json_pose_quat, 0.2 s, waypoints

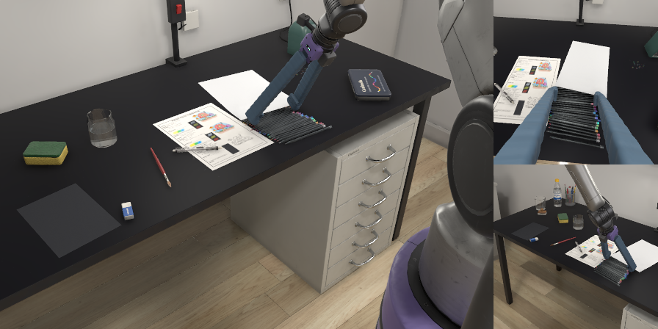R 816 -506 34, 52 -4 -85, -14 -99 -4, 131. Camera -49 502 765, 57 -59 -58, -72 -70 0
{"arm": {"position": [0.816, -0.506, 0.034], "rotation": [0.000, 0.959, -0.074, 0.274], "gripper": 0.131}}

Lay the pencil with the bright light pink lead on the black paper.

{"arm": {"position": [0.816, -0.507, 0.028], "rotation": [-0.013, 0.958, -0.074, 0.276], "gripper": 0.132}}
